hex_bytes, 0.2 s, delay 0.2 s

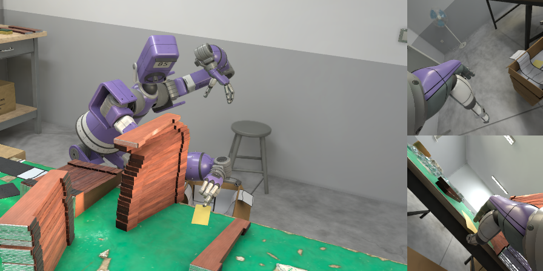R 67 826 1538, -37 68 -64, -5 -70 -71, 24, tips 15 18 125, 15 70 126, 6 43 75, -10 40 66. L 111 616 2197, -7 100 4, -95 -8 31, 96, tips 15 12 123, 21 -106 124, 4 -106 125, -13 -107 122. Camera 1584, 3 34 94, 100 -7 0

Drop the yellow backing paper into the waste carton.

800800800800800800E098018278008017D3801800800800800800800800800800800800800000800800800800800800800800800800800800
